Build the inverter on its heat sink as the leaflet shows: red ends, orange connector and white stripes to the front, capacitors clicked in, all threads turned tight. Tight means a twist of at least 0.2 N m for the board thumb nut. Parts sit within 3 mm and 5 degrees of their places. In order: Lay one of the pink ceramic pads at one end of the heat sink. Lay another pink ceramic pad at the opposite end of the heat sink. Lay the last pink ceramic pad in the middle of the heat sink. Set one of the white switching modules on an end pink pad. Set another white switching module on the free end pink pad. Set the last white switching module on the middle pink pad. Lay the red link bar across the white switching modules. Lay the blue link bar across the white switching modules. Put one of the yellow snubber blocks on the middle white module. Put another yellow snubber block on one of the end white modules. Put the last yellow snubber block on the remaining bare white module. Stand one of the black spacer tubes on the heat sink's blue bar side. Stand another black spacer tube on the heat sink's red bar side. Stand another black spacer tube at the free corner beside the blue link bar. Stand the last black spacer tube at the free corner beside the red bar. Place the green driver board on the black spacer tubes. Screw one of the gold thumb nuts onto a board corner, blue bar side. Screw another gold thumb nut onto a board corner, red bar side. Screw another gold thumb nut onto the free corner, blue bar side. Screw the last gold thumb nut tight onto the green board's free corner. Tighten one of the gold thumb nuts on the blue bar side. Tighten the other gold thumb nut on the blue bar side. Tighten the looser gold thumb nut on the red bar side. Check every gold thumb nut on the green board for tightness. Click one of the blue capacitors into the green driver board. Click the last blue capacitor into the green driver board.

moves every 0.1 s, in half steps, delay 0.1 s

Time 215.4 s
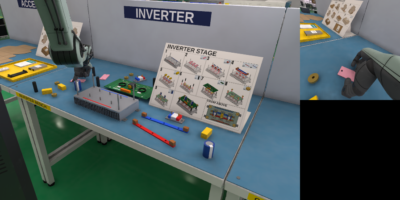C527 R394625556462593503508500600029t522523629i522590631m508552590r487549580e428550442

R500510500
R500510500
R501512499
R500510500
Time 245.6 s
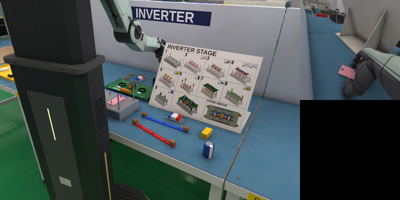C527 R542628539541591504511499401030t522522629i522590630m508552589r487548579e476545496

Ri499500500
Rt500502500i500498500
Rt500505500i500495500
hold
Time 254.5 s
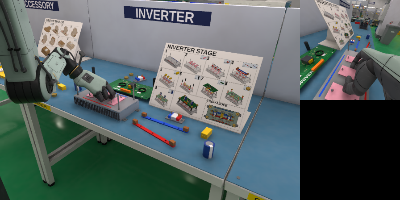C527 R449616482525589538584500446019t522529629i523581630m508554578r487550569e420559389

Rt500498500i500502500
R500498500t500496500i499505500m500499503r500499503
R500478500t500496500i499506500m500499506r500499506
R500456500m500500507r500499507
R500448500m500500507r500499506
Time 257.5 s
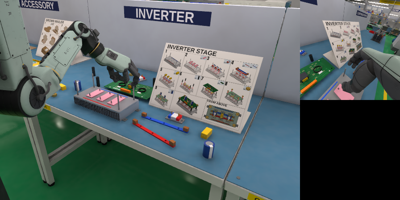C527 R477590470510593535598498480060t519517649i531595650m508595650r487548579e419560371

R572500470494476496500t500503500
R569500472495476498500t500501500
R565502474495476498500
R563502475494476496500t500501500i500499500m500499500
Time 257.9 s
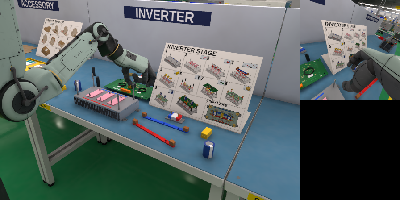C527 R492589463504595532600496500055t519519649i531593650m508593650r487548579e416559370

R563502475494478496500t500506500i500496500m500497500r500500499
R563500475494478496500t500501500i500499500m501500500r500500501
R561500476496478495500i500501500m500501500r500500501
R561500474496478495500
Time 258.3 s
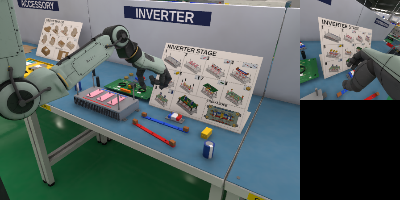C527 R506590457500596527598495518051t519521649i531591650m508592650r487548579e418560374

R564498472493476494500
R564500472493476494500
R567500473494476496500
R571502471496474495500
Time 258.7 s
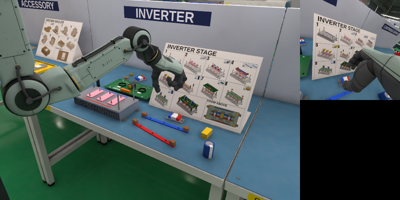C527 R520590451498597523593493536053t519520649i531592650m508592650r487548580e425560380

R572504470495474494500
R573506468494474492500
R573512468494472492500
R576520469495472494500
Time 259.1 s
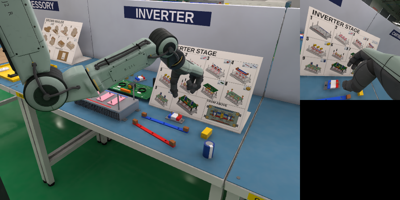C527 R536591444498598519583491555053t519520649i531592650m508592650r487548580e439558384

R570532471495474494500
R561544474495478494500
R540550481497484495500
R520548491498492496500
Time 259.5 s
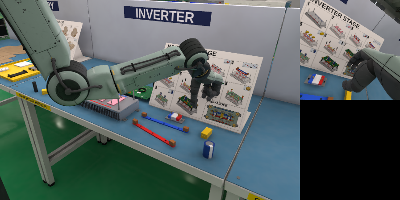C527 R551599438499599515571490570053t519520649i531592650m508593650r487548580e451555384

R507532497499498498500
hold
hold
hold
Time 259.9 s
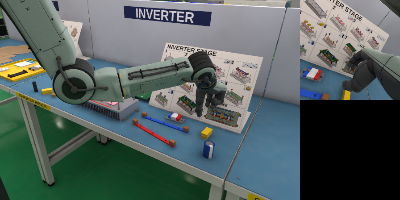C527 R553605437499599515569490572053t519520649i531592650m508593650r487548580e452555384

B496500507
B489500521
R496498500 B482499536
B478499546
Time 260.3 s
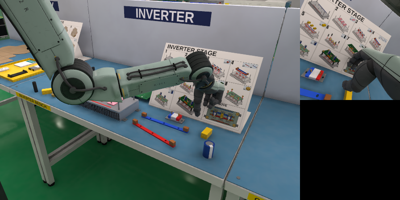C527 R548605441498599515566490574053t519520649i531592650m508593650r487548580e448555383

R496498500 B476499548
B478499544
B482499536
B489500522
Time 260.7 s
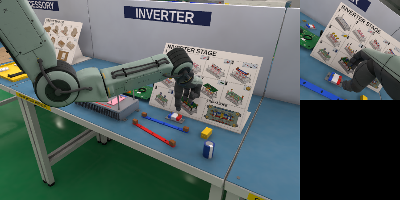C527 R529605450497599515555490583053t519520649i531592650m508593650r487548580e440555380

R502500501
R504500499
hold
hold
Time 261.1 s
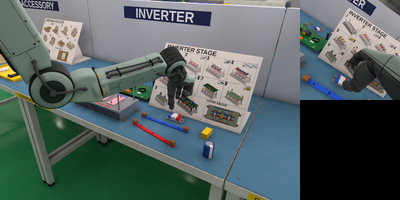C527 R527605452496599514553490584053t519520649i531592650m508593650r487548580e439555379

hold
R498522499t500501500i500499500m500499500
R496546501t500505500i500495500m500496500
R496560501m500495500
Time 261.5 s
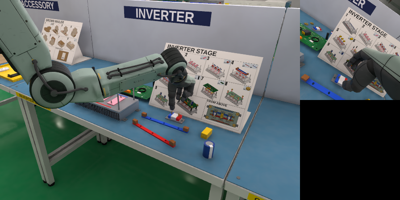C527 R527608452496599514553490584052t519520649i531592650m508592650r487548580e439555379

R500560500t500505500i500495500m500495500
R500550498t500504500i500495500m500495500
R500534498t500504500i500495500m500495500
R500516500t500504500i500495500m500495500
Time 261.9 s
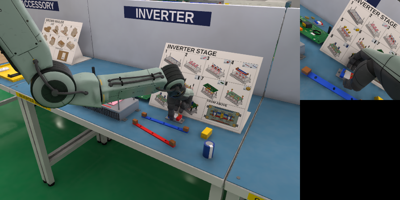C527 R526620452496599514553490584039t519526649i531585650m508585650r487548580e440555379

R500504500t500504500i500495500m500495500
Rt500504500i500494500m500495500
Rt500501500i500499500m501500500
R498500500t500505499i499498499m500498499r500500499
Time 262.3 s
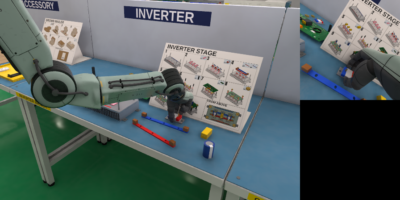C527 R527621452496599515553490584031t519529649i531580650m508580650r487548580e440555379

Rt501512497i499495498m500496498r500500496
Rt501516496i499492498m499493497
Rt501514496r500500496
R500494500t501514497i499492498m500492498r500500497
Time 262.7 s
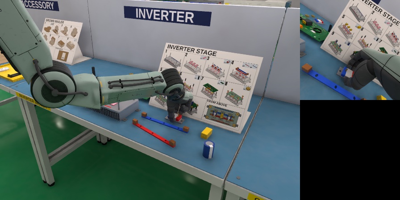C527 R526621452496599514553490584029t519532648i531580650m508580649r487548576e440555379

R500470500r500500497
R498440500m500493498r500500497
R488412503500506498500r500501497
R479398507500514500500
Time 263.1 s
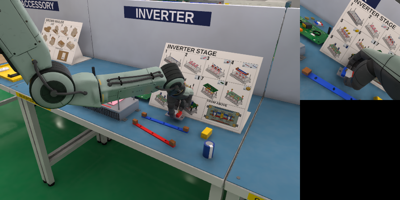C527 R526612452497599515553489584029t519531648i531579650m508579650r487548572e437556379

R467406510500522500500t502515496r500501497
R460424514500528500500
R456444514500530502500
R456458514500530502500r500502498
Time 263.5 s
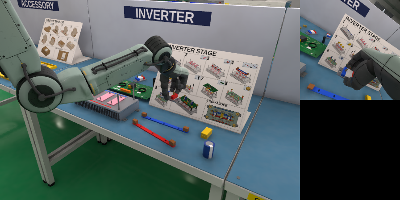C527 R519593454500599515568489573029t520531648i531579650m508579650r487550569e428558377

R454470515498530500500
R454476515498532500500
R454482515500532500500
R454488515500530500500
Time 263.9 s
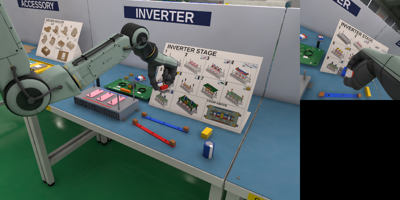C527 R509587457503599514583490554029t520531648i531579650m508579650r487552567e421559375

R454492515500532500500
R454494515500532502500
R453494517500532502500
R451496518500534500500
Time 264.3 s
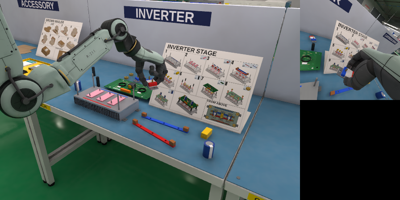C527 R498585460506599513594489532029t520531648i531579650m508579650r487552567e417559374

R449500518500536500500
R446502517500538500500
R443504520500540500500
R439506521499542502500
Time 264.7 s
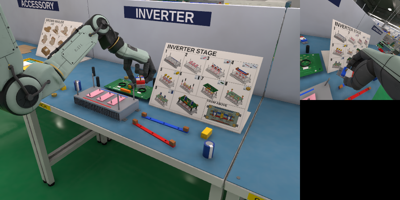C527 R487585464511599511599488504029t520531648i531579650m508579650r487552567e416559378

R437512521499544502500
R438516523499544502500
R438524523499544502500
R441534520499542502500
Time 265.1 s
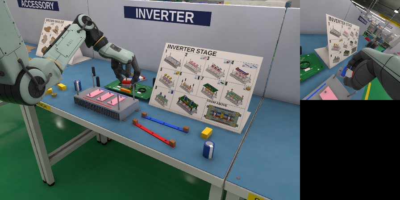C527 R473588468514599507595489471029t520531648i531579650m508579650r487552567e416557390

R448548516499536502500
R458558514499530502500
R475558508500518502500
R489550505501508504500
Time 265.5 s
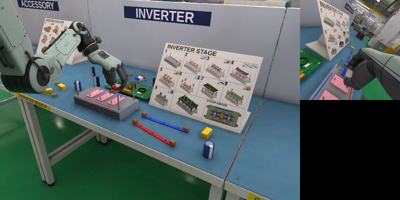C527 R463599472516599503584488447029t520531648i531579650m508579650r487552567e415555398

R496530499
R500508498
R500500500500500500500
hold
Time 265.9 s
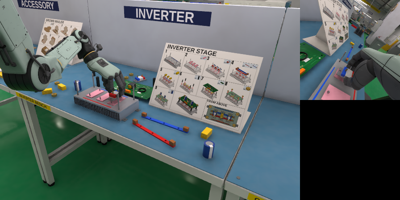C527 R462605472514599503583490446029t520531648i531579650m508579650r487552567e415555398

hold
hold
hold
R502500500502498500500
R502502500
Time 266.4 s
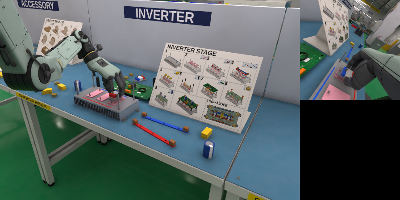C527 R462605472515599503583489446029t520531648i531579650m508579650r487552567e415555398

R500506500
R500508500
R500508500
R500508500
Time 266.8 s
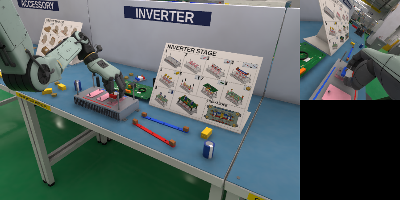C527 R462607472515599504584489446029t520531648i531579650m508579650r487552567e415555398

R500508500
R500508500
R500506500
R500504500
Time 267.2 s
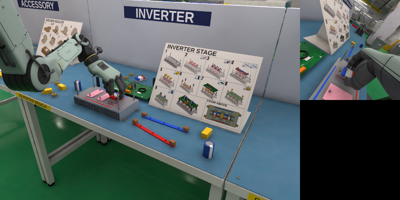C527 R462609472515599504584489446029t520531648i531579650m508579650r487552567e415555398

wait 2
Rt500511498i500495499m499495498
Rt500504499i500498499m500498499
Rt500499500i500501500m500501500
hold
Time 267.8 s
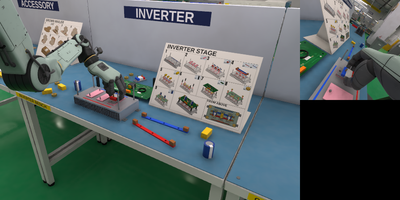C527 R462609472515599504584490446031t520530648i531580650m508580650r487552567e415555398

Ri500501500m500501500
Rt500499500i500501500m500501500
R500496500m500501500
R498474500t500495500i500504500m500504500r500500501
R499448504t500492500i500508500m500508500r500498506
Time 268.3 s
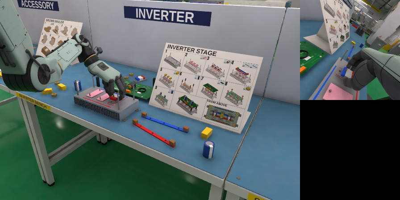C527 R462606472515599504584490446036t520528648i531583650m508583650r487552567e415555398

R496442536502488501500t500492500i500510500m500510500r500497508
R493452574504472501500r500497508
R491474601507460503500m500503500r500499506
R490496615507454504500r500500504
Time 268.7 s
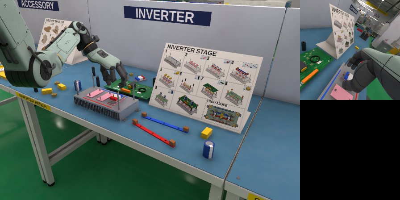C527 R461597487512599509592492462053t519520648i531592650m508593650r487548577e415553404

R489508620509454504500
R489510620510454506500r500500501
R490512613510456506500
R492510605508458506500
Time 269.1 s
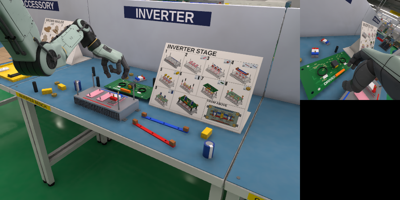C527 R458599513504598517600497496054t519520648i531593650m508593650r487548579e416547415

R493508584508466506500
R496506563507476504500
R498504533504486501500
R498502511502496501500
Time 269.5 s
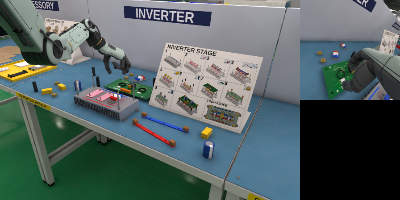C527 R456600527497598520599500515054t519520648i531593650m508593650r487548579e418543422

hold
hold
hold
B506500497
B516500491
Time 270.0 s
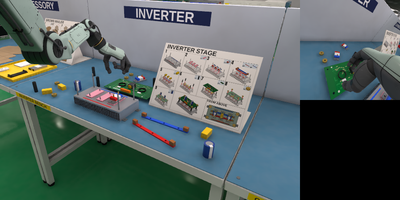C527 R456600528496598521599500515054t519520648i531593650m508593650r487548579e418543422

R500502502 B527500483
B538499475
R505506505 B546498470
B552498468
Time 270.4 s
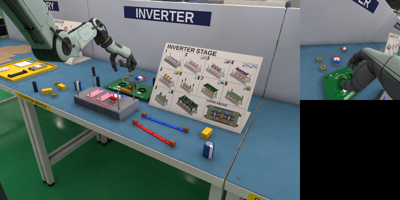C527 R470600537498598521600500510054t519520648i531592650m508592650r487548579e429543435

B555498469
B555498469
B553498470
B548498473
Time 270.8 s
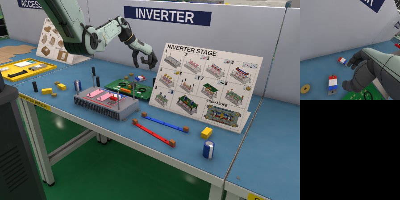C527 R498600552500598521600500500054t519520648i531593650m508593650r487548579e447543455

B540498478
B530499484
R496494495 B519499491
B508499497
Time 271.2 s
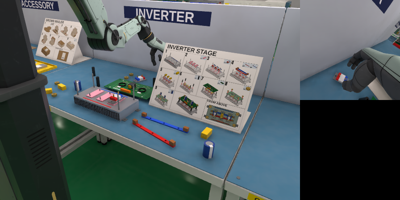C527 R518601561500598521600501494054t519520648i531593650m508593650r487548579e458543465

hold
hold
hold
hold
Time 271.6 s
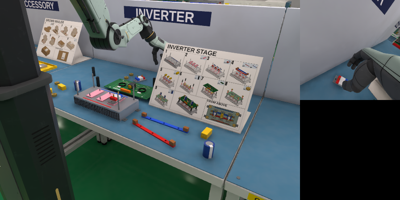C527 R518600561501598521600500494054t519520648i531593650m508593650r487548579e458543465

hold
hold
hold
R497528499t500502500i500498500m500498500 B500500500
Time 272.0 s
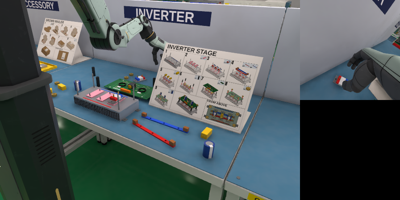C527 R518600561501598521600500494054t519520648i531593650m508593650r487548579e458543465

R498560501t500505500i500495500m500495500
R498578501i500495500m500495500
R499578503500498500500t500504500i500495500m500495500
R497564499t500504500i500495500m500495500
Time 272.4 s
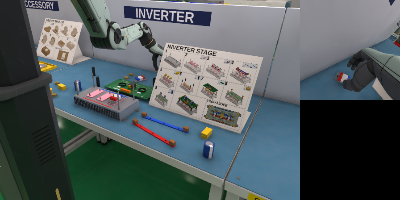C527 R518613561501598521600501494045t520524648i531588650m508588650r487548579e459542468

R499542498i500495500m500495500
R499522498t500504500i500495500m500495500
R500506500t500504500i500495500m500495500
Rt500504500i500495500m500495500
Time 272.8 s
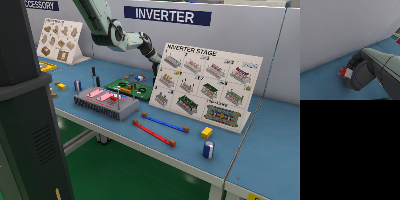C527 R518621561501598521600501494034t520528649i531581650m508581650r487548579e459541469

Rt500504500i500498500m500498500
Rt500505499i499498499m500498499
Rt501511498i499496499m500496498r500500497
Rt501515496i499493498m500493497r500500496
